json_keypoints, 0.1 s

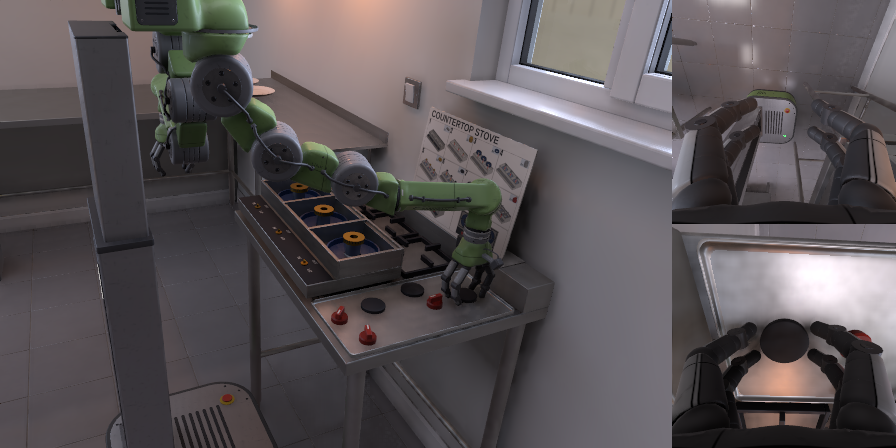R 621 -358 21, 0 0 -100, -100 -6 0, 59, tips 19 -38 147, 18 37 146, -18 37 147, -18 -37 147. L 90 453 121, 0 0 -100, 100 6 0, 60, tips 18 38 147, 18 -38 146, -18 -38 146, -18 38 146. Base. Camera -189 -1215 728, 41 80 -43, 90 -44 5
{"right": {"points": [621.4, -358.0, 140.5, 660.4, -355.3, 20.4, 581.6, -360.1, 20.7], "thumb": [18.8, -37.6, 147.0], "index": [18.4, 37.4, 146.3], "middle": [-18.4, 36.8, 147.0], "ring": [-18.4, -37.5, 146.8]}, "left": {"points": [90.2, 453.2, 240.9, 129.9, 455.4, 120.9, 50.5, 450.8, 120.9], "thumb": [18.4, 37.8, 146.8], "index": [18.4, -37.8, 146.3], "middle": [-18.4, -37.8, 146.3], "ring": [-18.4, 37.8, 146.3]}, "base": [0.0, 0.0, 0.000]}

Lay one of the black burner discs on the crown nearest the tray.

{"right": {"points": [621.4, -358.1, 140.7, 652.1, -355.9, 20.6, 589.9, -359.7, 20.8], "thumb": [18.8, -27.0, 147.1], "index": [18.4, 27.3, 146.9], "middle": [-18.4, 26.2, 147.0], "ring": [-18.4, -26.9, 146.8]}, "left": {"points": [90.3, 453.4, 240.9, 130.2, 455.5, 120.9, 50.3, 450.8, 120.9], "thumb": [18.4, 37.6, 147.0], "index": [18.4, -38.5, 147.1], "middle": [-18.4, -38.5, 147.1], "ring": [-18.4, 38.5, 147.1]}, "base": [0.0, -0.2, 0.000]}
